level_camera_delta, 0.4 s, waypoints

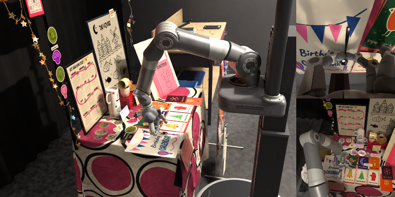R -13 898 1363, 25 97 2, 25 -8 96, 0, tips 0 -13 158, 30 101 173, 0 8 160, -30 100 173. Camera 913, -3 44 90, 100 8 0

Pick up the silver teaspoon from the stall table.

R490499503498502493516t500490500i500510495m500512500r500512493
